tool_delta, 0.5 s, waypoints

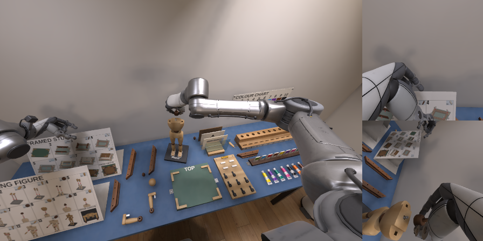R -23 440 547, 11 89 45, -97 0 23, 10, tips 16 32 134, 17 70 135, 7 48 68, -11 46 60. L -505 464 430, 51 81 27, 49 -2 -87, 34, tips 13 -16 134, 17 -86 136, 7 -47 80, -11 -43 71. Base. Head -13 42. Camera 804, 0 67 74, 100 0 0

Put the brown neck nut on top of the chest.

R517504506500501500490t502516495i501486496m500500500r500500500 L500500500500500500501t500501500i501500500m500499499r500500500 B500501501 E500500
